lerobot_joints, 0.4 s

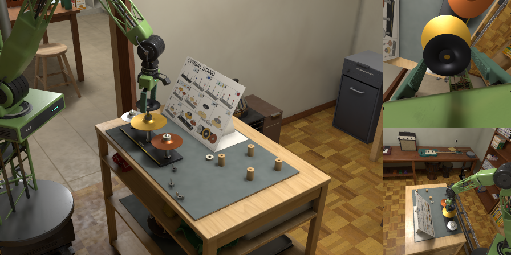R joints -4 28 115 0 43 1, 711 50 965, -10 -1 -100, 5 -100 0, 101. Torso joints 573. Base. Camera 1407 -1446 1805, -28 82 -50, 95 32 0
{"j1.pos": -4.4, "j2.pos": 27.6, "j3.pos": 115.1, "j4.pos": 0.1, "j5.pos": 42.8, "j6.pos": 1.3, "grip.pos": 97, "t1.pos": 573.0, "forward.pos": 0.0, "left.pos": 0.0, "turn_left.pos": 0.0}

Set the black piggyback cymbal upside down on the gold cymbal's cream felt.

{"j1.pos": -4.4, "j2.pos": 27.9, "j3.pos": 115.4, "j4.pos": 0.1, "j5.pos": 42.2, "j6.pos": 1.3, "grip.pos": 88, "t1.pos": 573.0, "forward.pos": 0.1, "left.pos": -0.1, "turn_left.pos": 0.0}
